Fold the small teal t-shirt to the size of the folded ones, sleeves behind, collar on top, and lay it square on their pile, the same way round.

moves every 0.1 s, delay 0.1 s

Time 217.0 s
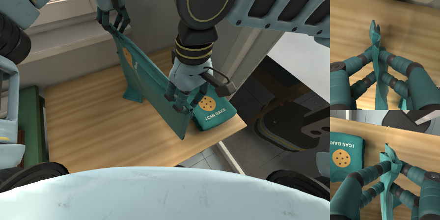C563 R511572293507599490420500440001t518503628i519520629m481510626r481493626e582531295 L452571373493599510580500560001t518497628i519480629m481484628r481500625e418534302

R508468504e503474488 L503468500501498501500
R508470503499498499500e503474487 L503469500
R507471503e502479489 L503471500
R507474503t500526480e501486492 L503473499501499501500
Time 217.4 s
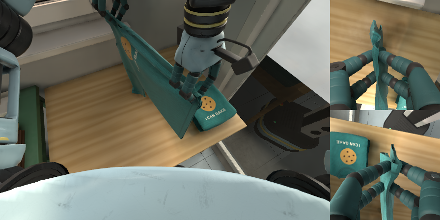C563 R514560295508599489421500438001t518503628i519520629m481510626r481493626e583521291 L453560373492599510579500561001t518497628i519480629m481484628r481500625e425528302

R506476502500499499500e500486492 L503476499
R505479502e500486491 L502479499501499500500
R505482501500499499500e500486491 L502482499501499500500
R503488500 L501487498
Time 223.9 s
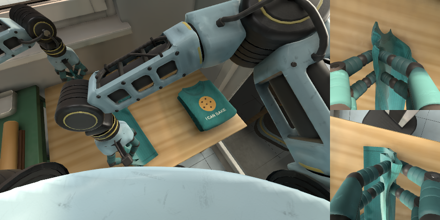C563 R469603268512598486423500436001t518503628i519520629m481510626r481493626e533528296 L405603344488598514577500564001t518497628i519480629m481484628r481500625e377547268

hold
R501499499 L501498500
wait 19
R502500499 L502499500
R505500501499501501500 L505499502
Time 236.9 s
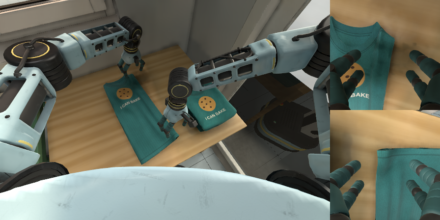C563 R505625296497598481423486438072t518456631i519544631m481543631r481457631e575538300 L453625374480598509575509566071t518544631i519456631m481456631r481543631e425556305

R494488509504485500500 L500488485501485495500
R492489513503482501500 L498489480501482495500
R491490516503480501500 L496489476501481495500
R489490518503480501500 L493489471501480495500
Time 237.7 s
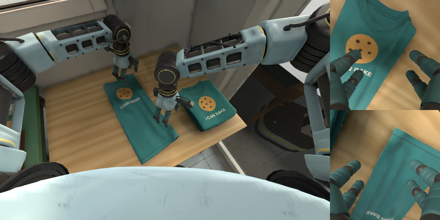C563 R499618307502599488455490411072t518456631i519544631m481543631r481457631e568536301 L450618359489599508544498590071t518544631i519456631m481456631r481543631e407552299

R483494525504478502500 L489494459500479495500
R483495524504478501500 L490495461500478495500
R483496522504478501500 L492496463500478494500
R483498520503479502500 L494498466500479495500
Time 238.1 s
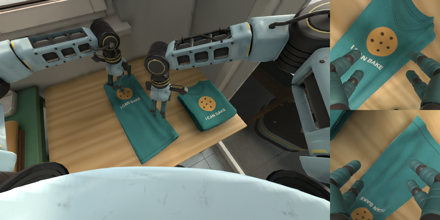C563 R493617316503600492480493402072t518456631i519544631m481543631r481457631e563537302 L447616346494600507521494598071t518544631i519456631m481456631r481543631e395552292

R483500518503480502500 L496500469499480496500
R484502517502480502500e482505501 L497502471498480497500
R484504516502481502500e482507501 L498504473498480497500
R485505515502481502500e482509501 L498505474498481498500
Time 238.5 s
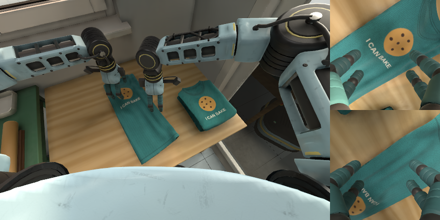C563 R487617322503600495503495400072t518456631i519544631m481543631r481457631e557540303 L445617336497600506497494600071t518544631i519456631m481456631r481543631e388552285

R485506514502482503500e484511501 L499507475498482498500
R485508513502483503500e485510500 L500508477498483498500
R486509512502484503500e485511500 L500509478498483498500
R486510512501484502500 L500510480499484498500
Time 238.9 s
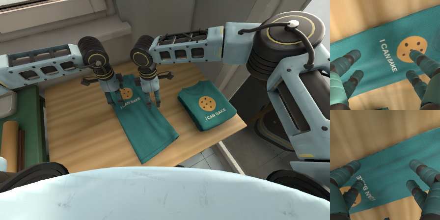C563 R481620328501600497526497404072t518456631i519544631m481543631r481457631e550543303 L445619327499600503474496596071t518544631i519456631m481456631r481543631e384553281

R487511511501485502500 L500510481499485498500
R488510510501485502500 L501510482499486498500
R489511509502486502500 L501511483499486498500
R490510508502488502500 L502511485499487499500
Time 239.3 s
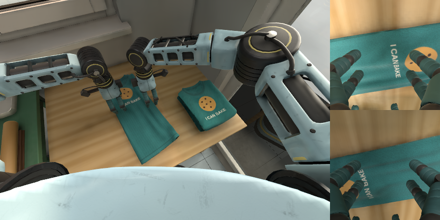C563 R477623331499600497541498409072t518456631i519544631m481543631r481457631e546547303 L445623322501600503460498591071t518544631i519456631m481456631r481543631e383554278

R490510507501489501500 L502510486499488499500
R491509506501490501500 L502509487499490499500
R492509505501491501500 L502508489499491499500
R495506503501494501500 L502506492
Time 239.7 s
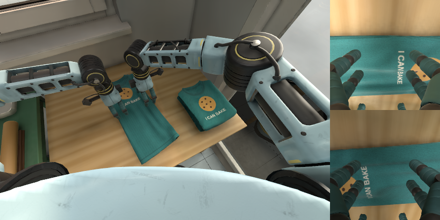C563 R474626334499600498552499415072t518456631i519544631m481543631r481457631e541551302 L445626318502600502448499585071t518544631i519456631m481456631r481543631e381556276

hold
hold
hold
hold
hold
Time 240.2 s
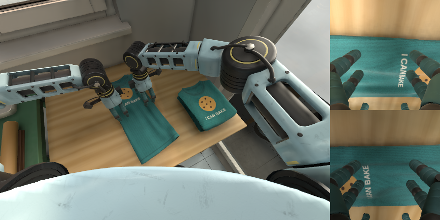C563 R472628335498600498556500417072t518456631i519544631m481543631r481457631e539552302 L445627317502600501445500583071t518544631i519456631m481456631r481543631e381556276

hold
R501499500 L501499500
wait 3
R502504499 L501504499
R502509499 L501510499
R502515499 L501516499
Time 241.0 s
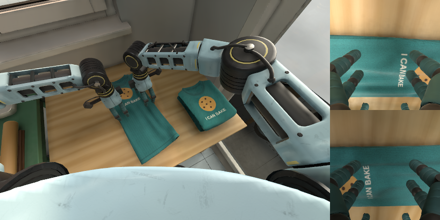C563 R472628335498600498556500417072t518456631i519544631m481543631r481457631e539552302 L446628317502600501445500583071t518544631i519456631m481456631r481543631e381557276

R501518499501499500500 L501519499
R501521499 L501521499500499500500
R501521498 L501521499
R501519498 L501520499e504503505
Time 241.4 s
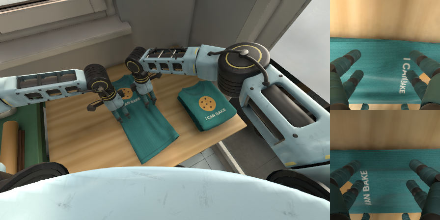C563 R473635335498600499556500417072t518456631i519544631m481543631r481457631e538557301 L446635317502600501444500583071t518544631i519456631m481456631r481543631e382559277

R501516499 L502516499e504502505
R501510499 L501510499e503502503
R502505499
hold
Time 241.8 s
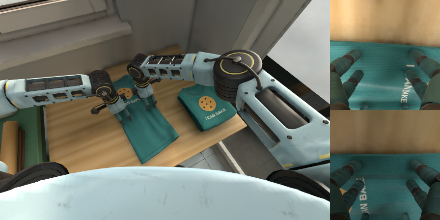C563 R473640335498600499556500417072t518456631i519544631m481543631r481457631e537559300 L446640317502600501444500583071t518544631i519456631m481456631r481543631e383560278

hold
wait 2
R501501499 L501501499
R501502499 L501502499
R500503499 L501503499
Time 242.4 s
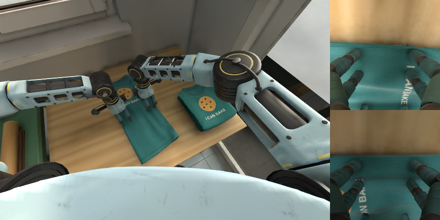C563 R473640335498600499556500417072t518456631i519544631m481543631r481457631e537560300 L446641317502600501444500583071t518544631i519456631m481456631r481543631e383561278

R500503499 L501503499
R501503499 L501503499
R501503498 L501503499
R501503498 L501504499
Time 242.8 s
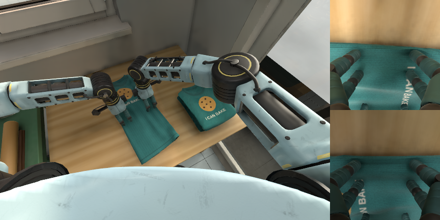C563 R473642335498600499556500417072t518456631i519544631m481543631r481457631e537561300 L446642317502600501444500583071t518544631i519456631m481456631r481544631e384561278

R501504499
R501504499
Rt501500500
L500502499
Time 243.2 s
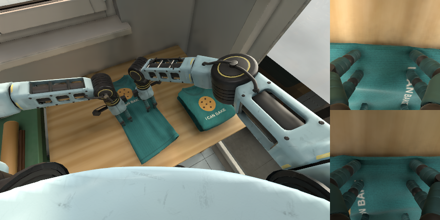C563 R473642335498600499556500417072t518456631i519544631m481543631r481456631e537561300 L446642317502600502444500583071t518544631i519456631m481456631r481544631e384561279

hold
Rm500501500 L500503500i500499500
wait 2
Lt501500500
Rm500502499 Lr500501500
Rt499499500
Rr500499499
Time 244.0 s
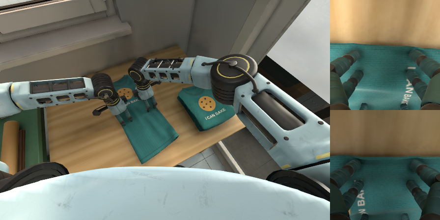C563 R473643335498600499556500417072t519456631i519544631m481543631r481456631e536561300 L446642317502600502444500583071t519544631i519456631m481456631r481544631e384561279

hold
hold
Rt500505500i500494500m500494500r500506500 Lt500495500i500505500m500505500r500495500
R500502499500500500500
Rt500505500 Lt499495500i500505500m500505500r500495500
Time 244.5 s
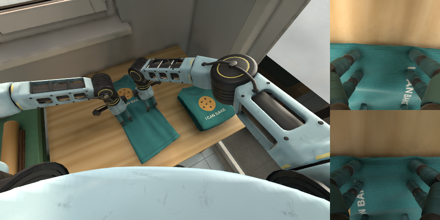C563 R473643335498600499556500417068t518458631i519542631m481542630r481458631e536561300 L446642317502600502444500583067t519541631i519457631m481458631r481543631e384561279

Rt500505500i500494500m500494500r500506500 Lt499495500i500506500m500505500r500495500
R501503499t500505500i500494500m500494500r500505500 Lt500495500m500505500r500495500
Rt500505500r500505500 Lt500495500i500506500m500505500r500494500
Rt500505500i500495500m500495500r500505500 Lt500495500i500505500m500505500
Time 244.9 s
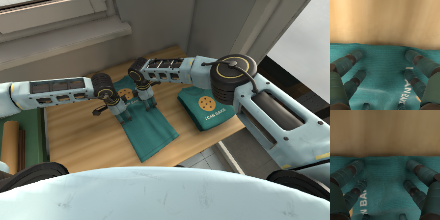C563 R473643335498600499556500417061t518461631i519539631m481537630r481462631e536561300 L446642318502600502444500583060t518537631i519461631m481461631r481540631e384561279

R501502500t500505501i500495501m500495501r500505501 Lt500495500i500505500m500505500r500495500
Rt500505501i500495501m500495501r500505501 Lt500495500i500505500m500505500r500495500
Rt500505500i500495500m500495500r500505500 Lt500495500i500505500m500505500r500495500
R501503499t500505500i500495500m500495500r500505500 Lt500495500i500505500m500505500r500495500
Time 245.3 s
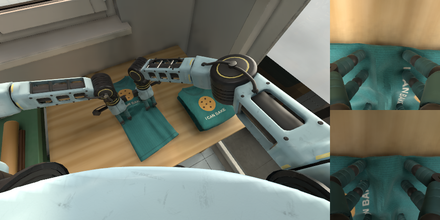C563 R473643335498600499556500417053t518466631i519535631m481533631r481467631e536561300 L446642318502600502444500583051t518533631i519465631m481466631r481536631e384561279

Rt500505500i500495500m500495500r500505500 Lt500495500i500505500m500505500r500495500
Rt500505500i500500501m500495500r500505500 Lt500500501i500500501m500499500r500495500
Rt500505500i500501500m500495500r500505500 Lt500501500r500499500
Rt500505500m500495500r500505500 Lt500487497i500520496m500520495r500481496
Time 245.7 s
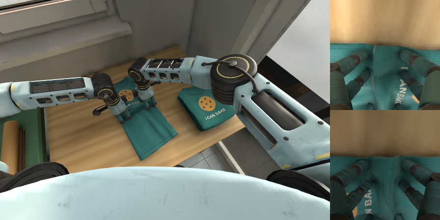C563 R473643335498600499556500417048t518470631i519533631m481530631r481470631e536561300 L446642318502600502444500583047t518530631i519467631m481468631r481533631e384561279

Rt500505500m500495500r500505500 Lt500474491i500539485m500539485r500462486
R501502499t500505500m500495500r500505500 Lt500465484i500550472m500550472r500451473
Rt500505500m500495500r500505500 L501502499t500471485i500540474m500540474r500460475
Rt500505500m500495500r500505500 Lt500478490i500529482m500533478r500467479
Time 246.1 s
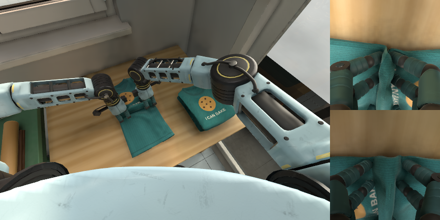C563 R473642335498600499556500417044t518474631i519534631m481526631r481475631e536561300 L446643317502600501444500583002t518511625i519493624m481490625r481511625e384562279

Rt500505500m500495500r500505500 L501501499i500528482
Rt500505500m500495500r500505500 L501502499i500529481
R501503499t500505500m500495500r500505500 Lt500477487i500531478m500535475r500466476
Rt500505500m500495500r500505500 Lt500477487r500465476
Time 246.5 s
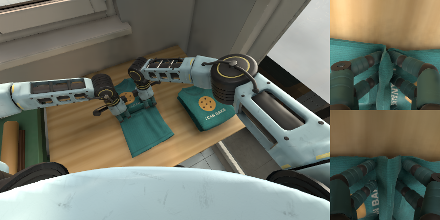C563 R473642335498600499556500417038t518480631i519534631m481522631r481480631e536561300 L446643317502600502444500583001t518510627i519492626m481490627r481511626e384562279

Rt500505500m500500499r500505500 Li500532477
Rt500505500m500501500r500505500 Lt500476486m500535474r500465475
Rt500505500r500505500
Rt500505500r500505500
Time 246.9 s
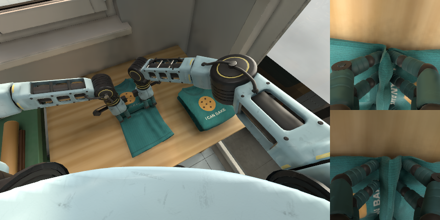C563 R473643335498600499556500417034t518484631i519534631m481522631r481485631e536561300 L446643317502600502444500583001t519510627i519492626m481490627r481511627e384562279

Rt500505500r500505500 Lm500536473
Rt500505500r500506500
Rt500505500r500506500
Rt500505500r500506500
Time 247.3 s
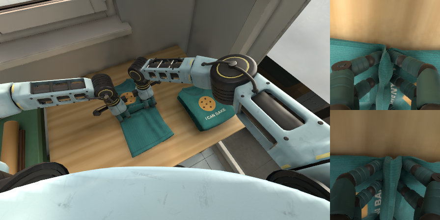C563 R473642335498600499556500417027t518491631i519534631m481522631r481490631e536561300 L446643317502600502444500583001t519510627i519492626m481490627r481511627e384562279

Rt500505500r500506500 Lr500464474
R502502498t500505500r500506500
Rt500504500r500506499
R501503499t500504500r500506499
